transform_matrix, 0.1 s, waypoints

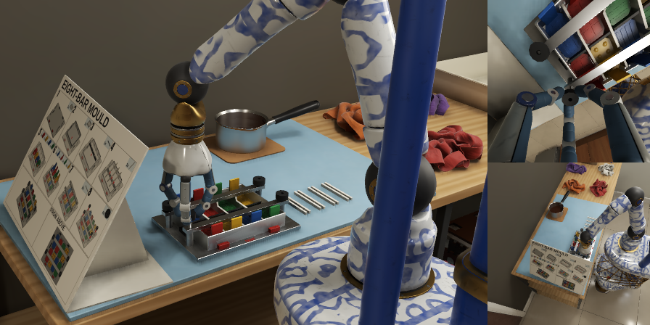R 364 217 90, 0 0 -100, -91 -41 0, 20, tips 0 -16 146, 17 9 147, -16 10 146. Base. Camera -595 789 701, 74 -53 -41, -57 -82 4
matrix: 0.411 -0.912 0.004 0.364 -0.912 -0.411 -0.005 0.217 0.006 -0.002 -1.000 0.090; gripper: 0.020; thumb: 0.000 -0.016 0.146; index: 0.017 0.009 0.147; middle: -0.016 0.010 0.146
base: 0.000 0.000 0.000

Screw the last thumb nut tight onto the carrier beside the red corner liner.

matrix: 0.409 -0.912 0.004 0.367 -0.912 -0.410 -0.004 0.212 0.006 -0.002 -1.000 0.087; gripper: 0.006; thumb: 0.000 -0.008 0.142; index: 0.003 0.001 0.139; middle: -0.004 0.003 0.140
